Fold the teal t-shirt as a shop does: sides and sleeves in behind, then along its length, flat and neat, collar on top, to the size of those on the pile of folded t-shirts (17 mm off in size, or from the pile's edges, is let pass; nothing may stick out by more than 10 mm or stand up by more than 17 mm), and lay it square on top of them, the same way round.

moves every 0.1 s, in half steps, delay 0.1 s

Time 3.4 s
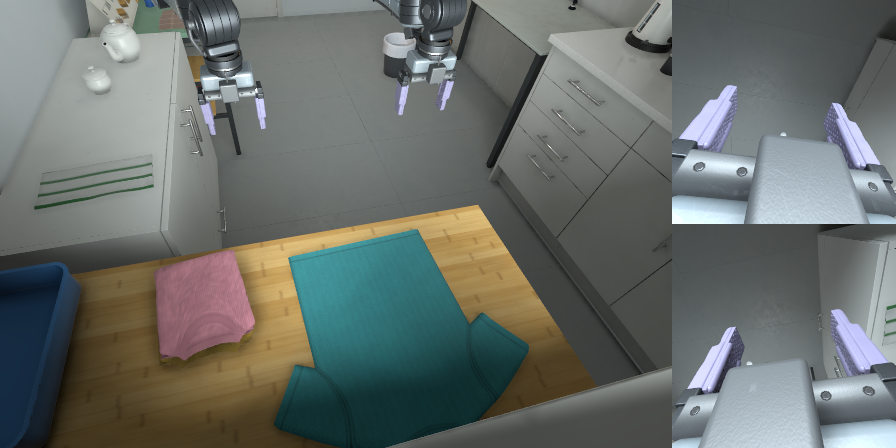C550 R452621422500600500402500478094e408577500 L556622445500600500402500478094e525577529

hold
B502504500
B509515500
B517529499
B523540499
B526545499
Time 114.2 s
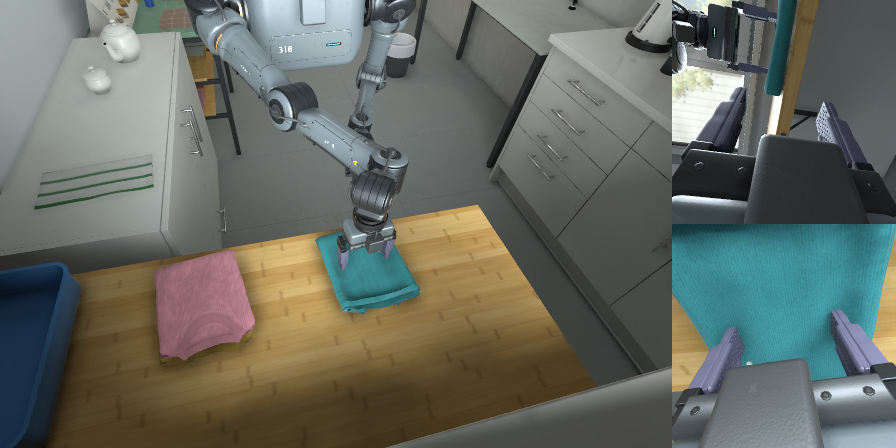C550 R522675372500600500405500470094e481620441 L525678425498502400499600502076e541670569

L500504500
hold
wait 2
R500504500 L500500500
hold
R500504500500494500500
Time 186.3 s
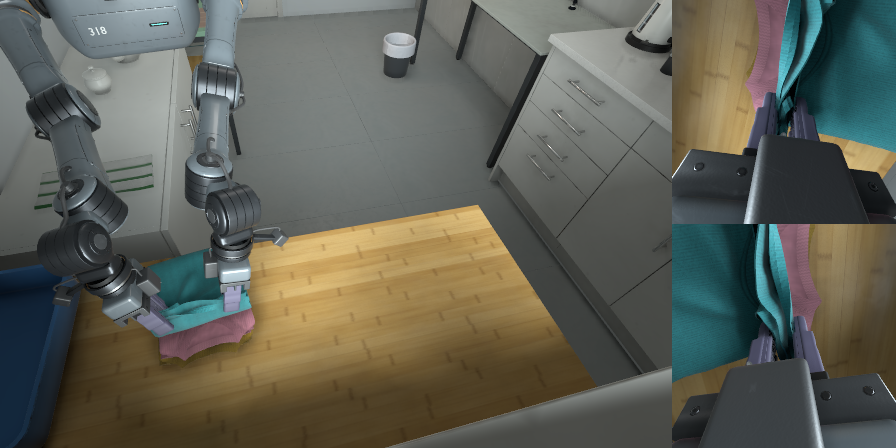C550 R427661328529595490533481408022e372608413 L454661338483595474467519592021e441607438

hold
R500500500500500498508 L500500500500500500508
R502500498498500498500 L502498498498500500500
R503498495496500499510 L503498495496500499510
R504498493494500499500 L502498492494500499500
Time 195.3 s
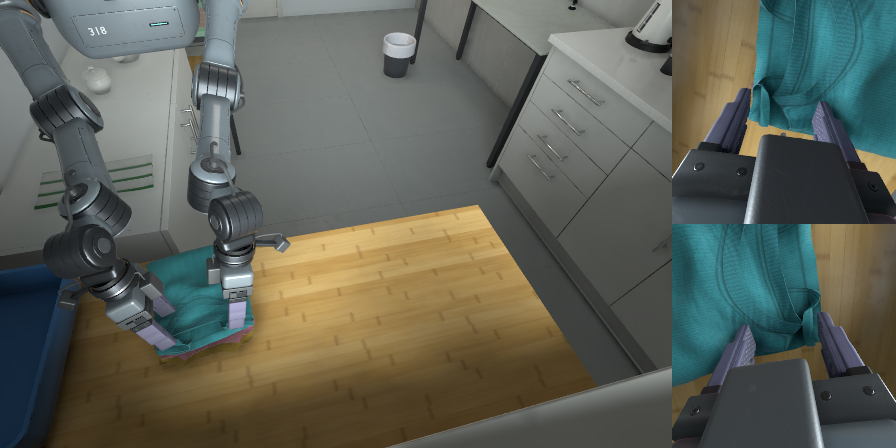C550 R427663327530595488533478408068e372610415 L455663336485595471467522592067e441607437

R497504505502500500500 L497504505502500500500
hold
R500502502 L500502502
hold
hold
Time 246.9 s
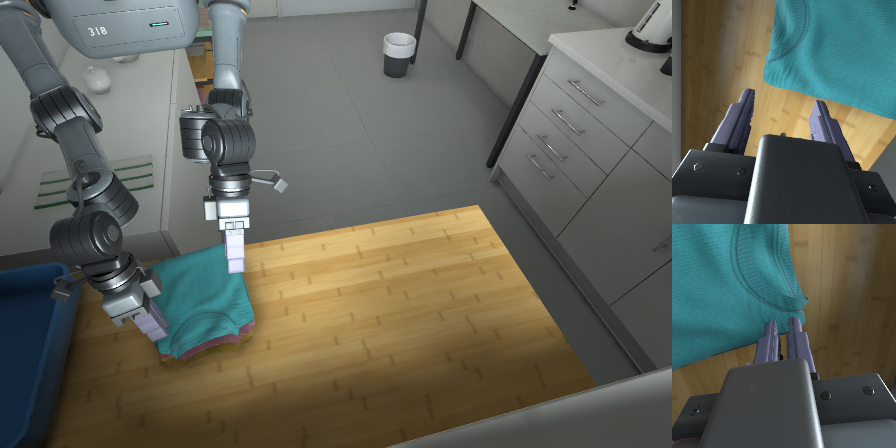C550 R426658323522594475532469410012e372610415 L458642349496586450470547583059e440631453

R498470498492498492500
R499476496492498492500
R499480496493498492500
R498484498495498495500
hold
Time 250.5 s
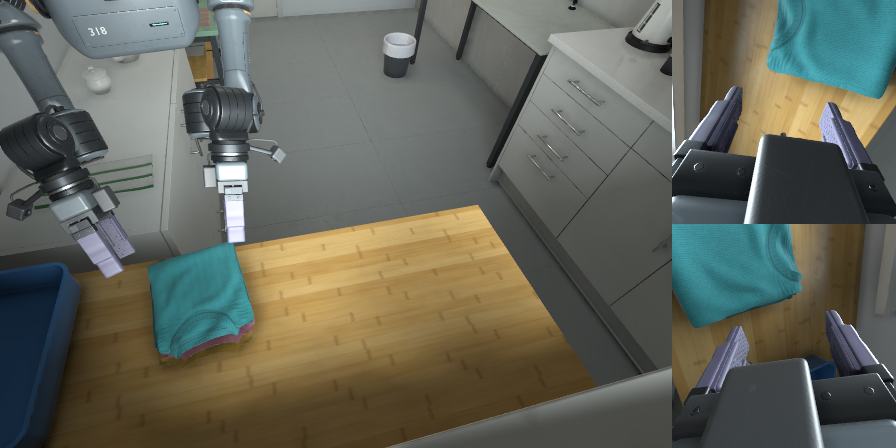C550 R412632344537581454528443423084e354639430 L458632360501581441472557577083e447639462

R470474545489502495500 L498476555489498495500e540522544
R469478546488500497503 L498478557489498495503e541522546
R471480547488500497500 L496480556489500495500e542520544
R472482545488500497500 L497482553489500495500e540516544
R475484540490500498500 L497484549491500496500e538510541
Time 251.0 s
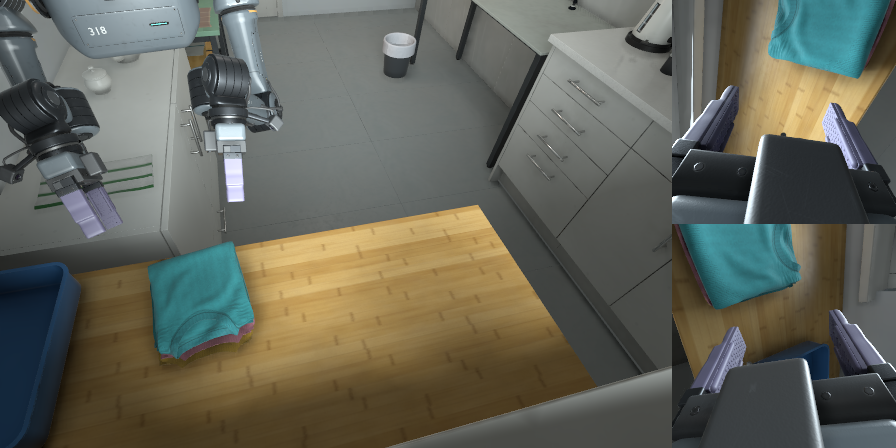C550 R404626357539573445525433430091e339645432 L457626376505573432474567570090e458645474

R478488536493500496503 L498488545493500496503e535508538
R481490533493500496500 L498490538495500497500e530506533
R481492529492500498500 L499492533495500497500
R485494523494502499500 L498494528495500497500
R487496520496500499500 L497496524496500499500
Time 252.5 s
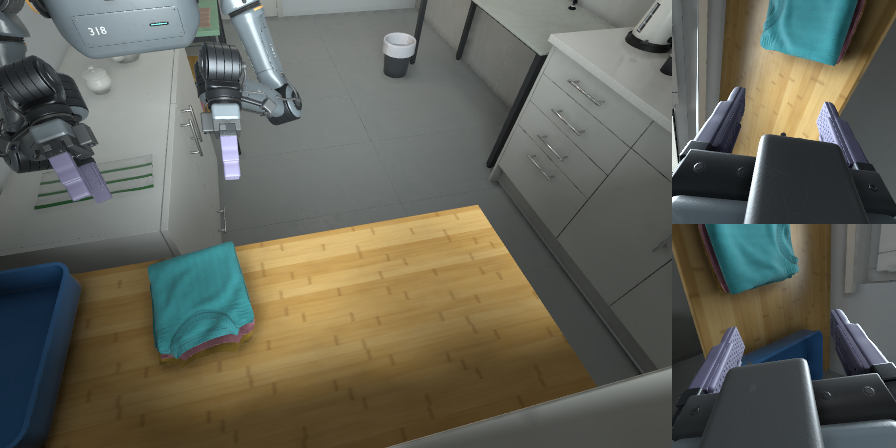C550 R396622370541566437523426437094e321647433 L453627388509570429476570567071e469647485

L478534479512500501500
L475538476514498501486
L475540474516496503500
L473542474516498503491
L473544472516498501500
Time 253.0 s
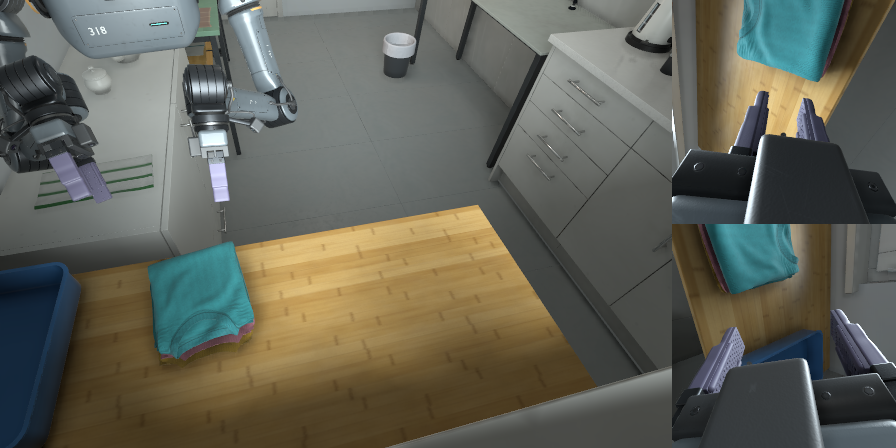C550 R397622370541566437523426437094e321647433 L447637382508579439473561575033e466645479

L472544467518498502494
L473544463520498502500
L472544459520496502496
L476544462520496502500
L478542469516498501500
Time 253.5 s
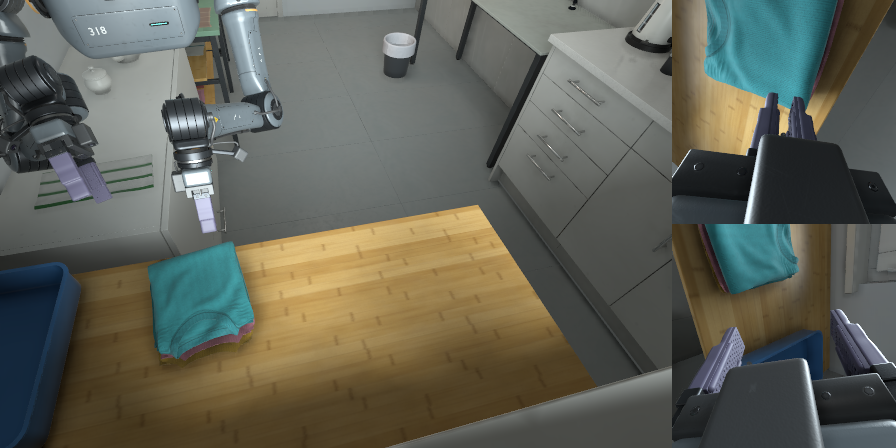C550 R396622370541566437523426437094e321647433 L440649372508589454470546584014e456642469

L486538479510500500500
L492534488506500501500
L498530498
L500526500
L500522500
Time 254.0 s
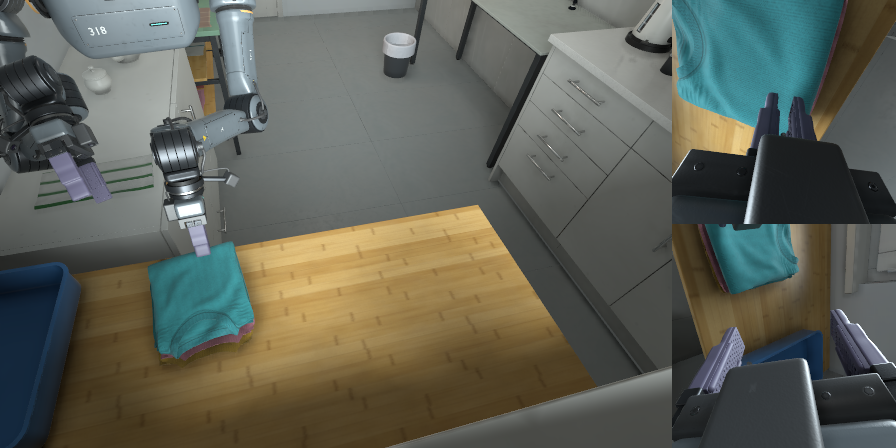C550 R396622370541566437523426437094e321647434 L436659367507593463468537587014e448641466

L500520500
L500516500
L500514500
L500514500
L500512502500500500497
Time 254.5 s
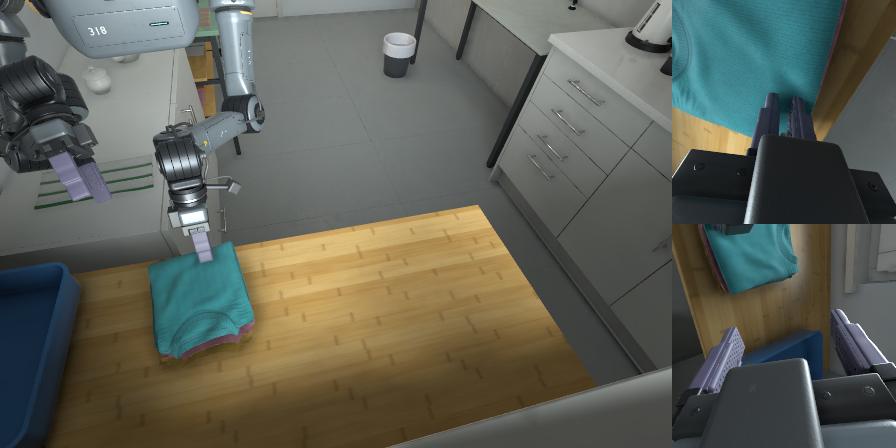C550 R396622370541566437523426437094e321647434 L436664367507593463468538587014e445643468

L500510502
hold
L502508502502500500496
hold
L502506500500500500504
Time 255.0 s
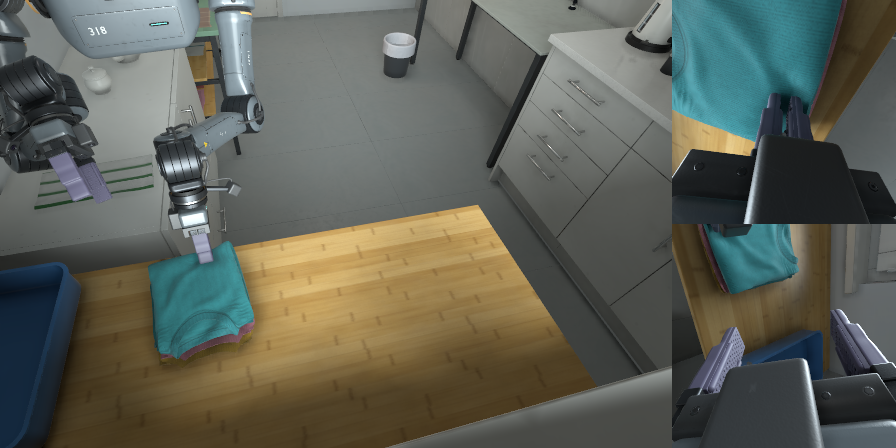C550 R396622370541566437523426437094e321647434 L436665367507593463469537587009e445643468

hold
hold
hold
hold
hold
hold
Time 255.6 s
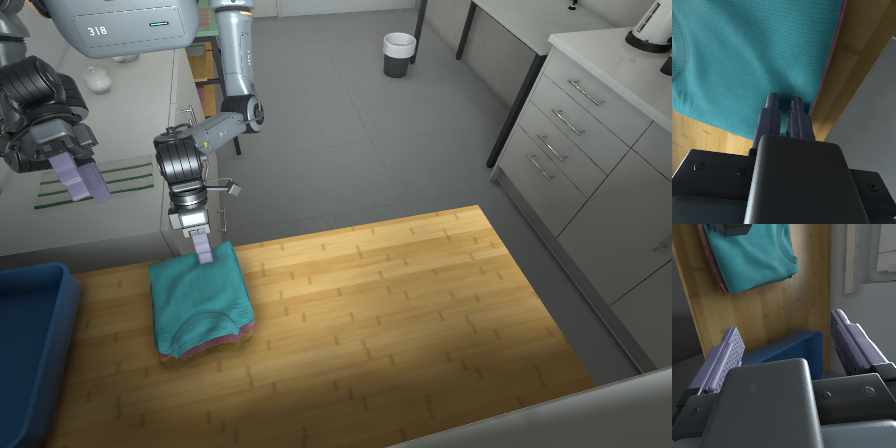C550 R396622370541566437523426437094e321647434 L436665367507592463469538587012e445643468

hold
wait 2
L502500502
L500494502
L500488502
L500482502
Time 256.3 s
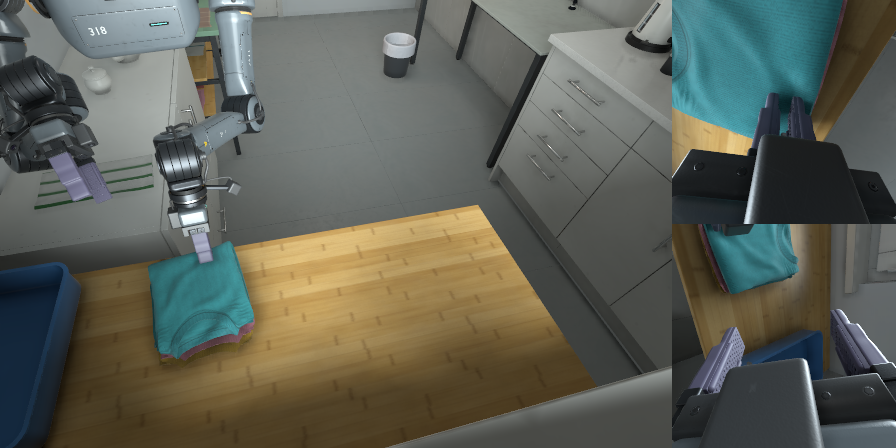C550 R396622370541566437523426437094e321647434 L436664367507593463469537587013e445643467

L498480500e510488484
L497480497e510486484
L495480497
L490484498
L483488494
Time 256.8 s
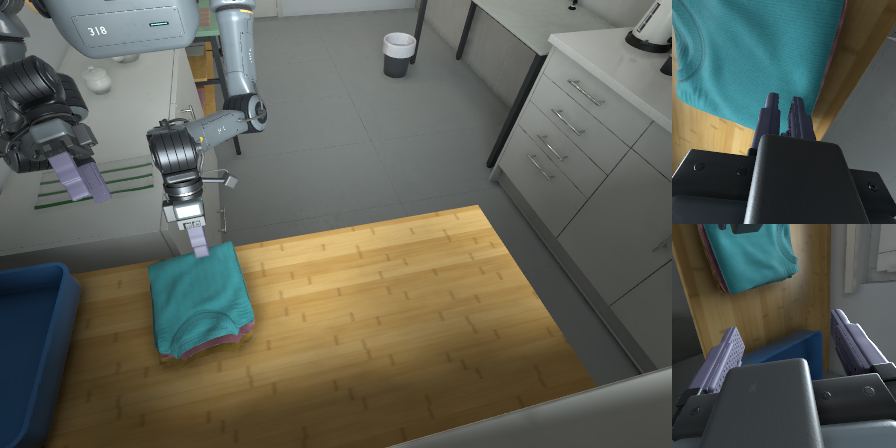C550 R396622370541566437523426437094e321647433 L435659367507593463469538587013e447641465

L475490490
L472492490
L472498490
L474506490
L474510490
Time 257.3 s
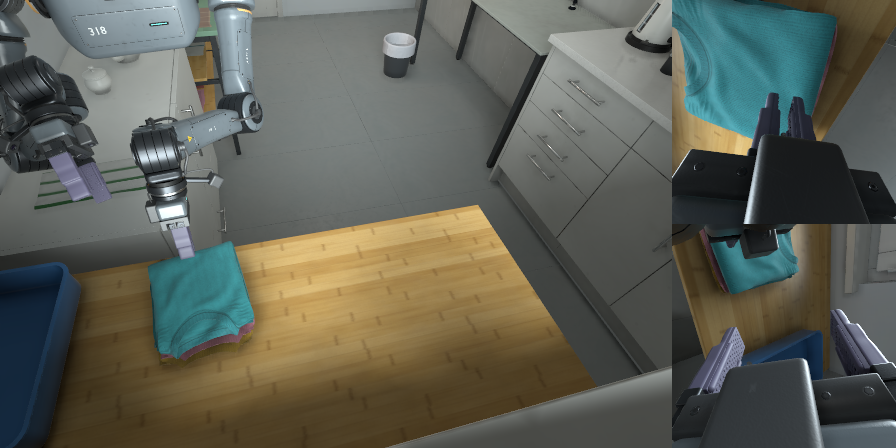C550 R396622370541566437523426437094e321647433 L428657364507593463469537587013e445638461

L481512494
L488514497
L494516499
L496520499
L498520500
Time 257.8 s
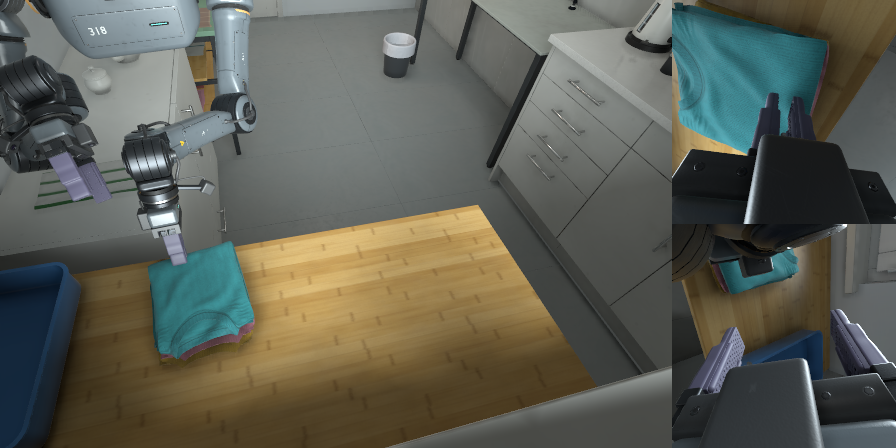C550 R396622370541566437523426437094e321647433 L424661363507593463469537587013e441638461

L498518498
L498518500
L498518500
hold
hold
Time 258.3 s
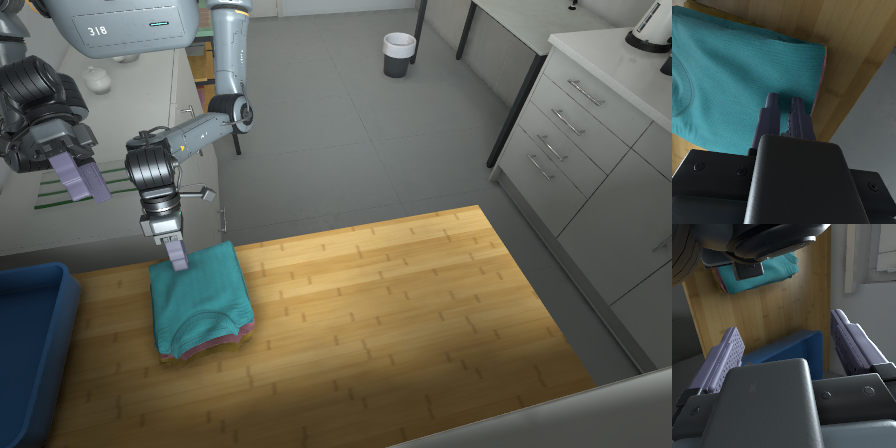C550 R397622370541566437523426437094e321647434 L424665362507593463469538587013e439640463

hold
L502500502
L502494502
L500488500
L500484500
L502480500
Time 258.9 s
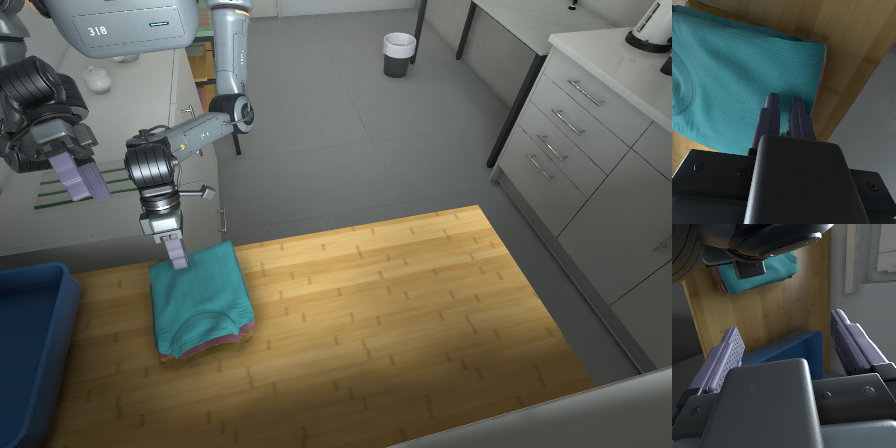C550 R396622370541566437523426437094e321647434 L424664363507593463469537587013e439639462

L502478500
L502474498
L504470501500500500504
L509468504498500500500
L516466510494500499515
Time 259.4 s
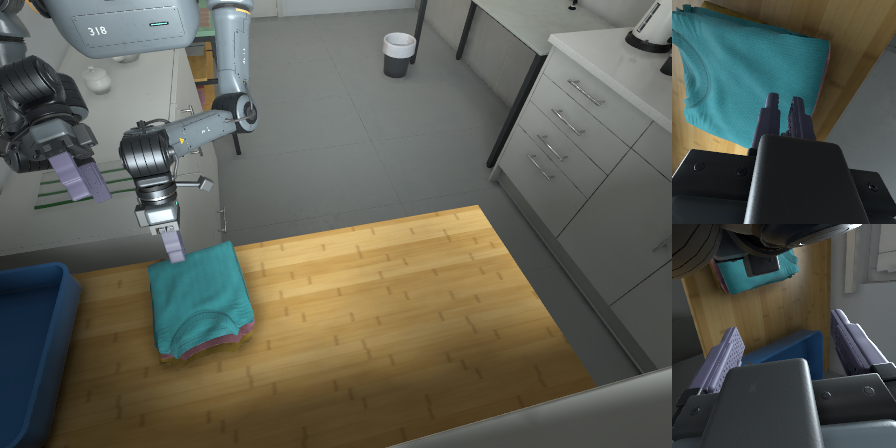C550 R396622370541566437523426437094e321647434 L424657363507593463469538587013e442637460

L531460519488502499500
L543456526484502499520
L554454534480502498500e556518535
L557454537478504499513e554520543
L553454538478504499500e546518543
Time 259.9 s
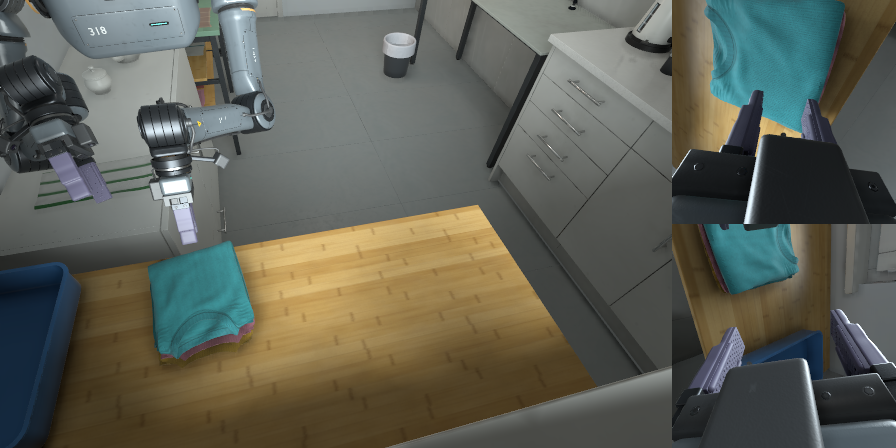C550 R396622370541566437523426437094e321647434 L434646369508587451470549582043e454640465

L547454537480502498511e540514542
L541456536484502497500
L537460535484502497510
L533464534486502497500
L530466533488502497507
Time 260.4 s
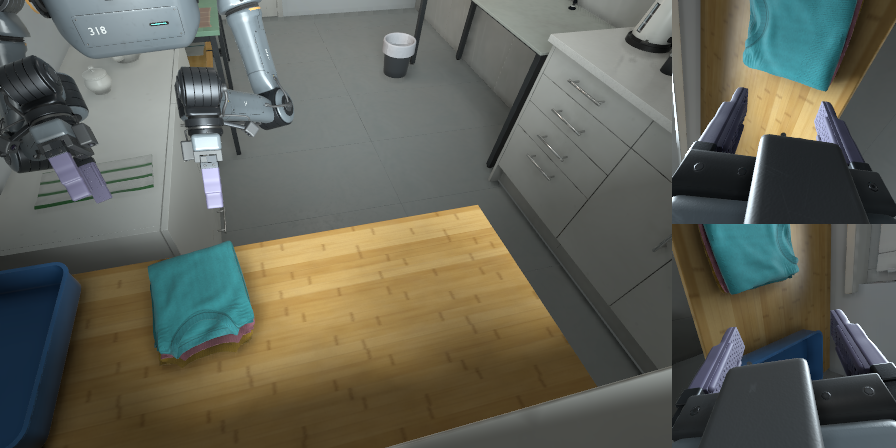C550 R397622370541566437523426437094e321647434 L447633379508576436474564573076e465644477

L526470530488502497500
L523472528490500500506
L519478525492500498500
L518480522492502498505
L516482520492502498500
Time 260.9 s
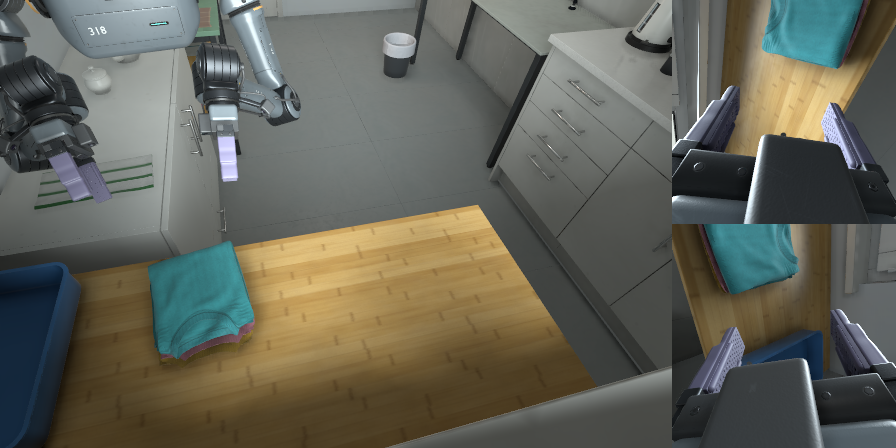C550 R396622370541566437523426437094e321647434 L454625387508569428476571566089e469646484

L513484517494500499500e514500511
L508490510
L503496503
hold
hold
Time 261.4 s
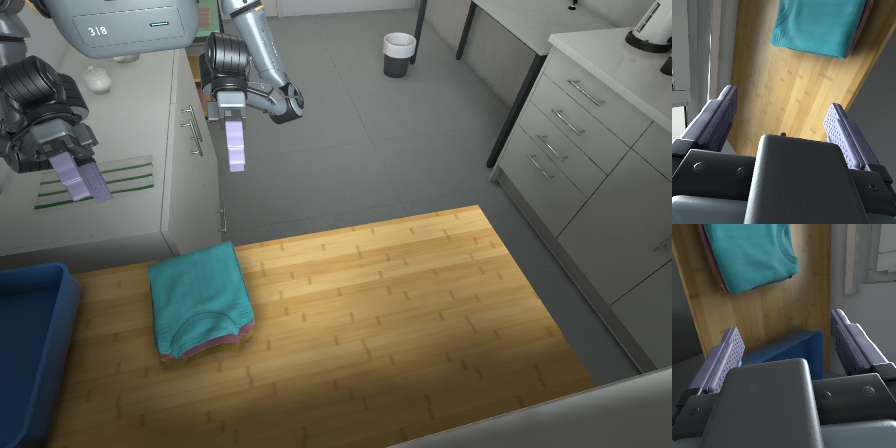C550 R397622370541566437523426437094e321647433 L457621391509566425477574563094e471647487

hold
R500500500
hold
hold
hold
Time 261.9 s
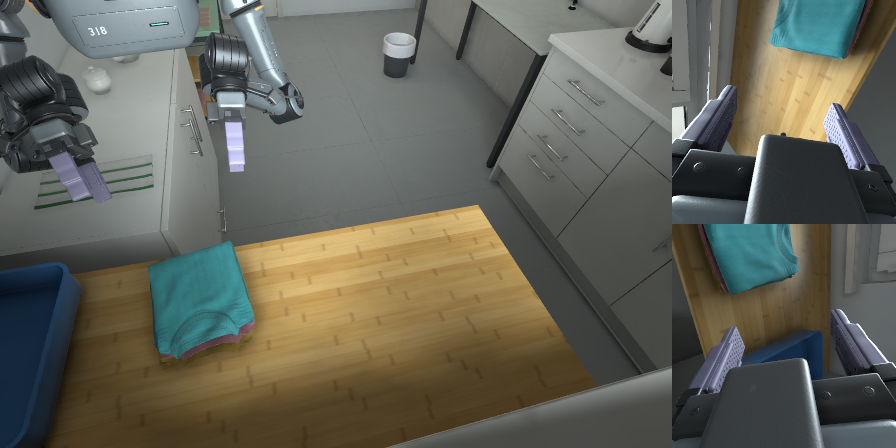C550 R396622370541566437523426437094e321647433 L456622391508566425477574563094e471647487

hold
hold
hold
hold
hold
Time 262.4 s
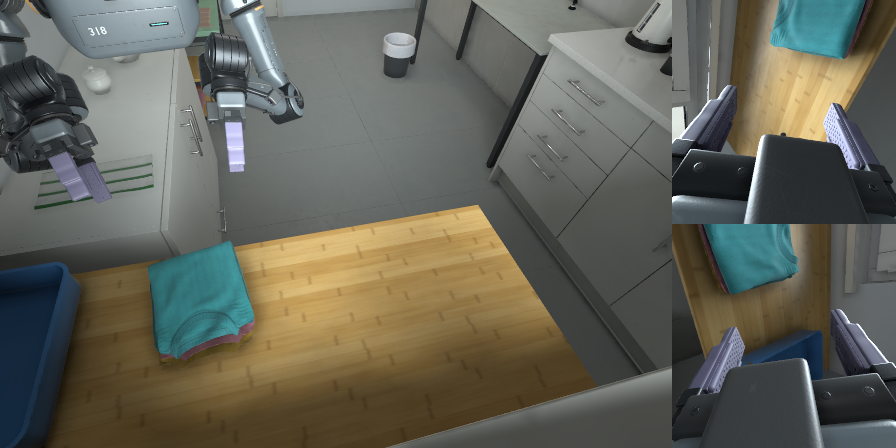C550 R396622370541566437523426437094e321647434 L456622391509566425477574563094e471647487

done
